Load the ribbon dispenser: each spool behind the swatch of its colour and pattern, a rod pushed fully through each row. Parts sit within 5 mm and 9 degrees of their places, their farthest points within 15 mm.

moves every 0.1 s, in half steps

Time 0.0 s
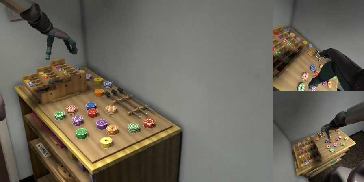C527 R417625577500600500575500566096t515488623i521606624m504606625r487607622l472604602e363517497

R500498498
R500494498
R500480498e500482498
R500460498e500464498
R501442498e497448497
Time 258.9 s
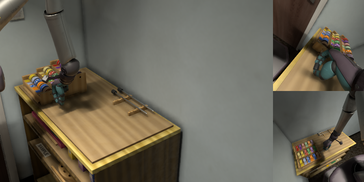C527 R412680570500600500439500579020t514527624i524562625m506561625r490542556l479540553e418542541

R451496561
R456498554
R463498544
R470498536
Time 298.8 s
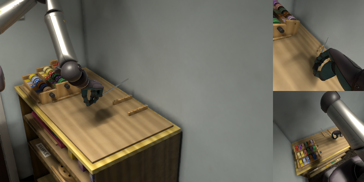C527 R452669551497599511553492584020t515525625i525561626m506559626r490542556l479539554e410558573

R560490508499448496500e526530487
R558490510499450494500
R556492509499450494500
R554492509497450495500
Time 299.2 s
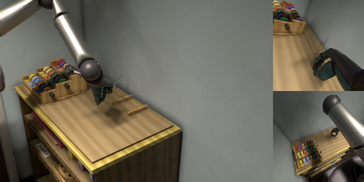C527 R462668553496600509527492596020t515525625i525561626m506559626r490542556l479539554e414562570

R551492508497448497500
R547494507497448497500
R543494508499448496500
R539496507499450494500
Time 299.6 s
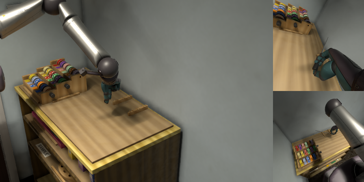C527 R470667554496600506499494600020t515525625i525561626m506559626r490542556l479539554e418567567

R532496506499450494500
R526498504497450495500
R519500503497448497500
R513502501497448497500
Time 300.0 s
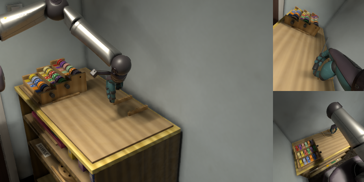C527 R474667555497600504471496596020t515525625i525561626m506559626r490542556l479539554e421572565

R508502500497450497500
R502502500497452497500
R500502502497456497500
R498502500499462496500
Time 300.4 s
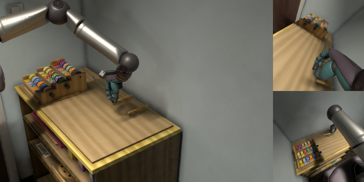C527 R475668555498600501447498585020t515525625i525561626m506559626r490542556l479539554e422576564

R498502500500468498500
R500500498500476498500
R501500498500482498500
R500500498
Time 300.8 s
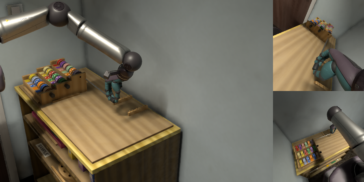C527 R475668555499600501436499577020t515525625i525561626m506559626r490542556l479539554e423578564

hold
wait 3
R498498500
R496498501
R497498503
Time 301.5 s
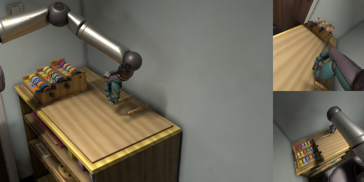C527 R475668555500600501435499576020t515525625i525561626m506559626r490542556l479539554e423578564

hold
hold
hold
R486500510
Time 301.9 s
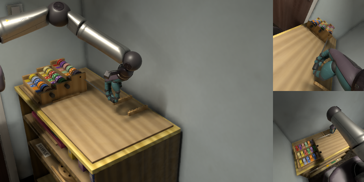C527 R475668556500600501435499576020t515525625i525561626m506559626r490542556l479539554e422578565

R476500520
R470500530
R473498531
R476498529
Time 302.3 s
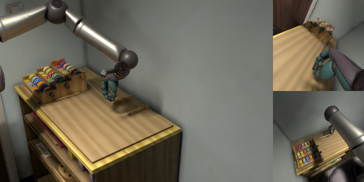C527 R471669560500600501435499576020t515525625i525561626m506559626r490542556l479539554e420577568

R481498521
R484498518e486504520
R487500515e489504515
R487500514
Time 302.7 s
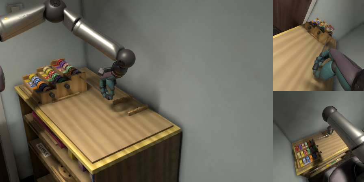C527 R469669563500600501435499576020t515525625i525561626m506559626r490542556l479539554e417576572

R489498513
R490498511
R492498508
hold
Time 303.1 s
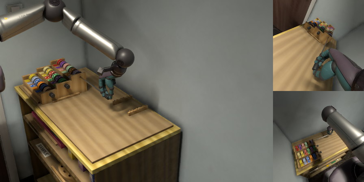C527 R468669564500600500435500576020t514524625i525560626m506558626r490542556l479539554e416576573

hold
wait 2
R490498511500502502500
R485498516500504500500
R478498526500506500500
